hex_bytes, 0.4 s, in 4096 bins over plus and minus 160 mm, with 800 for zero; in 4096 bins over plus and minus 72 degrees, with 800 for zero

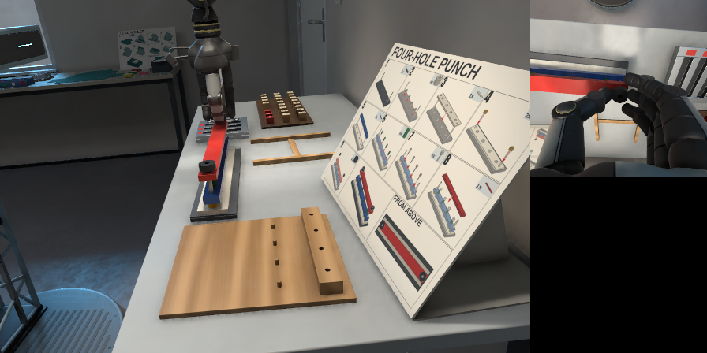R -132 244 956, 1 100 0, -8 0 100, 24, tips 0 -22 175, 30 17 176, 0 25 178, -30 17 176. Base. Camera 360, -3 40 91, 100 8 0

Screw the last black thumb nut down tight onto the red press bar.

80980080B805801D31F228008008008008008008007EE7F9800800800800800800
